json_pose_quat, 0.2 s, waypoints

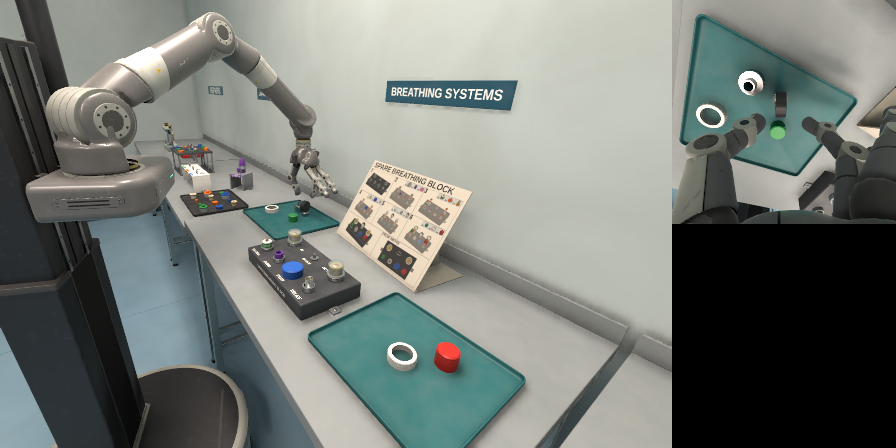R 577 410 112, 2 -4 -100, 68 -73 5, 49, tips 0 -37 176, 30 124 157, 0 35 178, -30 125 157. Base. Camera 355 -786 487, 26 88 -39, 96 -27 4
{"arm": {"position": [0.577, 0.410, 0.112], "rotation": [0.024, 0.931, 0.364, 0.003], "gripper": 0.049, "thumb": [0.000, -0.037, 0.176], "index": [0.030, 0.124, 0.157], "middle": [0.000, 0.035, 0.178], "ring": [-0.030, 0.125, 0.157]}, "base": [0.000, 0.000, 0.000]}

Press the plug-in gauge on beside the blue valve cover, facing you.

{"arm": {"position": [0.579, 0.415, 0.102], "rotation": [0.020, 0.933, 0.359, 0.008]}}
